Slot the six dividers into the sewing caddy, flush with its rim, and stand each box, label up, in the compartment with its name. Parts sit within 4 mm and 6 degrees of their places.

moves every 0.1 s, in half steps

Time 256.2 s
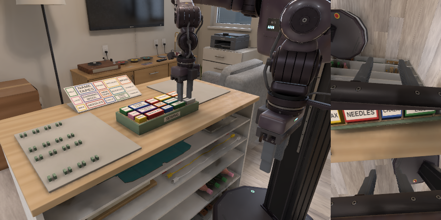C525 R518580456499600500573501568039e518484525 L556578352500600500428500431051e619487321

R514484501
hold
hold
hold
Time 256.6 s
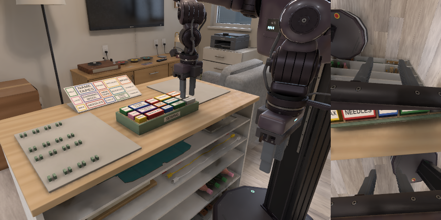C525 R520578456500600500573500568039e518482524 L556578352500600500428500431051e619487321

hold
hold
hold
hold
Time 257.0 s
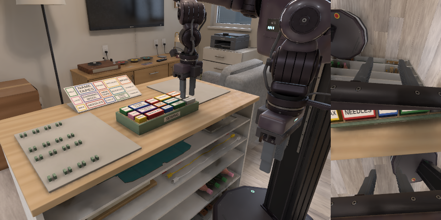C525 R520578456500600500573500568039e518482524 L556578352500600500428500431051e619487321

hold
hold
hold
hold
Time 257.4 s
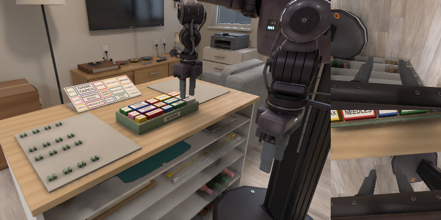C525 R520578456500600500573500568039e518482524 L556578352500600500428500431051e619487321

done
